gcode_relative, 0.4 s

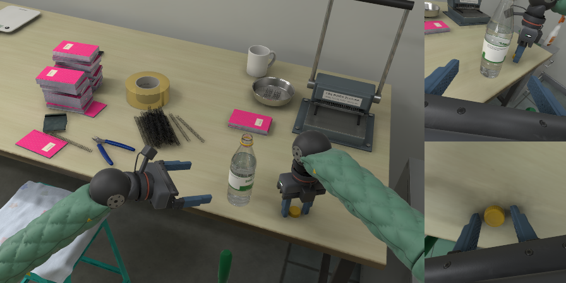R 898 -215 12, 0 0 -100, 52 -85 0, 47. L 803 28 113, 67 -70 -26, -72 -69 0, 110. Camera 101 -204 854, 74 21 -64, 32 -95 6

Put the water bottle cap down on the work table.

T1 G91 G1 X0.7 Y0.2 Z10.2 A0.0 B0.0 C0.0 S60.0
T2 G91 G1 X0.0 Y0.2 Z0.0 A0.0 B0.0 C0.0 S110.0
